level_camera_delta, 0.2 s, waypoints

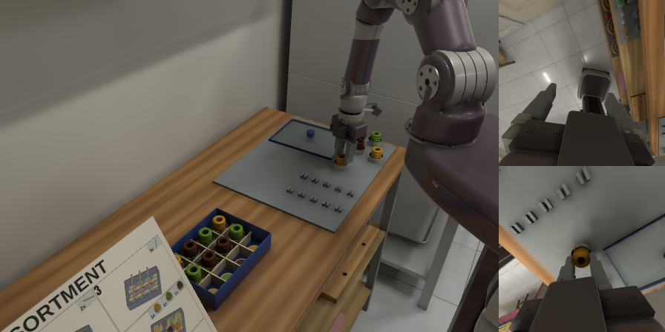R 280 677 1046, 0 100 1, -57 -1 82, 30. L 203 459 178, 0 100 0, -40 0 91, 94. Base. Camera 727, 0 56 83, 100 0 0

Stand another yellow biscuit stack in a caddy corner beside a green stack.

R499475499500500500494 L500500500500500500500 B500500500
